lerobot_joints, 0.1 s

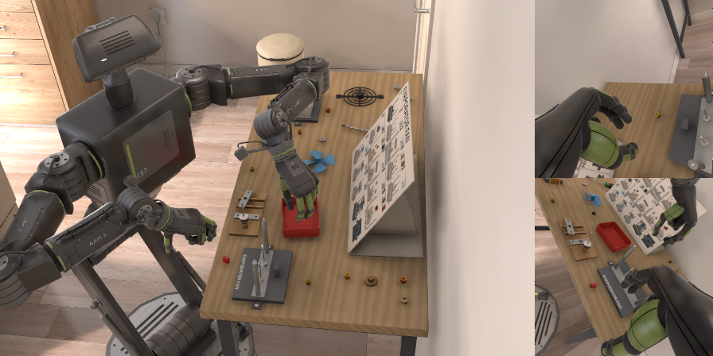R joints 93 62 -85 140 93 -57 15, 298 -102 1033, -9 3 -100, 41 91 -1, 83, tips 15 -2 125, 24 96 125, 6 96 125, -10 40 66, -21 39 60. L joints 88 48 -78 126 62 -81 62, 446 122 1040, 0 0 -100, -96 27 0, 28, tips 15 -25 125, 24 -69 125, 6 -68 125, -10 -40 66, -21 -39 59. Torso joints 436. Base. Camera 1207 -816 2193, -51 56 -65, 78 62 -7
{"right_j1.pos": 93.2, "right_j2.pos": 62.3, "right_j3.pos": -84.7, "right_j4.pos": 140.3, "right_j5.pos": 93.0, "right_j6.pos": -57.4, "right_j7.pos": 15.4, "right_grip.pos": 86, "right_thumb_x.pos": 15.2, "right_thumb_y.pos": -2.2, "right_thumb_z.pos": 124.5, "right_index_x.pos": 23.8, "right_index_y.pos": 95.5, "right_index_z.pos": 125.2, "right_middle_x.pos": 6.1, "right_middle_y.pos": 95.7, "right_middle_z.pos": 125.4, "right_ring_x.pos": -9.7, "right_ring_y.pos": 40.1, "right_ring_z.pos": 66.2, "right_little_x.pos": -21.4, "right_little_y.pos": 38.8, "right_little_z.pos": 59.6, "left_j1.pos": 87.8, "left_j2.pos": 48.5, "left_j3.pos": -78.4, "left_j4.pos": 125.7, "left_j5.pos": 62.2, "left_j6.pos": -80.7, "left_j7.pos": 61.8, "left_grip.pos": 29, "left_thumb_x.pos": 14.8, "left_thumb_y.pos": -25.4, "left_thumb_z.pos": 124.6, "left_index_x.pos": 23.6, "left_index_y.pos": -68.7, "left_index_z.pos": 125.0, "left_middle_x.pos": 5.8, "left_middle_y.pos": -68.4, "left_middle_z.pos": 125.2, "left_ring_x.pos": -10.1, "left_ring_y.pos": -40.1, "left_ring_z.pos": 65.9, "left_little_x.pos": -21.4, "left_little_y.pos": -39.3, "left_little_z.pos": 59.2, "t1.pos": 435.6, "forward.pos": 0.0, "left.pos": 0.0, "turn_left.pos": 0.0}

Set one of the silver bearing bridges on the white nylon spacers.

{"right_j1.pos": 91.0, "right_j2.pos": 51.7, "right_j3.pos": -87.1, "right_j4.pos": 140.0, "right_j5.pos": 88.4, "right_j6.pos": -55.2, "right_j7.pos": 18.3, "right_grip.pos": 86, "right_thumb_x.pos": 15.2, "right_thumb_y.pos": -2.1, "right_thumb_z.pos": 124.6, "right_index_x.pos": 23.8, "right_index_y.pos": 95.7, "right_index_z.pos": 125.2, "right_middle_x.pos": 6.0, "right_middle_y.pos": 95.9, "right_middle_z.pos": 125.4, "right_ring_x.pos": -9.8, "right_ring_y.pos": 40.1, "right_ring_z.pos": 65.9, "right_little_x.pos": -21.2, "right_little_y.pos": 38.7, "right_little_z.pos": 59.6, "left_j1.pos": 89.3, "left_j2.pos": 54.6, "left_j3.pos": -75.6, "left_j4.pos": 123.9, "left_j5.pos": 67.9, "left_j6.pos": -78.7, "left_j7.pos": 53.2, "left_grip.pos": 29, "left_thumb_x.pos": 14.9, "left_thumb_y.pos": -25.3, "left_thumb_z.pos": 124.2, "left_index_x.pos": 23.6, "left_index_y.pos": -68.9, "left_index_z.pos": 125.0, "left_middle_x.pos": 5.8, "left_middle_y.pos": -68.5, "left_middle_z.pos": 125.2, "left_ring_x.pos": -10.2, "left_ring_y.pos": -39.9, "left_ring_z.pos": 65.9, "left_little_x.pos": -21.1, "left_little_y.pos": -39.3, "left_little_z.pos": 59.3, "t1.pos": 439.3, "forward.pos": 0.0, "left.pos": 0.0, "turn_left.pos": 0.0}
